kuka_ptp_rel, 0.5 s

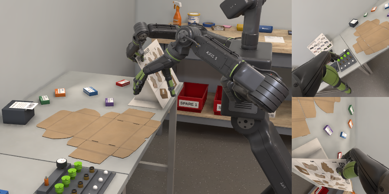R joints 95 40 -86 82 54 -102 13, 564 -344 1089, -27 -67 -68, 92 1 -38, 0, tips 15 38 124, 21 50 124, 4 52 125, -12 53 122, -28 50 109. L joints 58 115 -21 127 110 -77 26, 295 387 1211, 0 0 -100, -100 0 0, 96, tips 15 12 123, 21 -106 124, 4 -106 125, -13 -107 122, -28 -104 102. Torso joints 449. Base. Camera -28 1659 1704, 25 -90 -36, -96 -27 1

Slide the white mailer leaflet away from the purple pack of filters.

R: PTP_REL {A1 -0.05, A2 1.23, A3 0.17, A4 -3.62, A5 -0.73, A6 2.80, A7 -4.03}
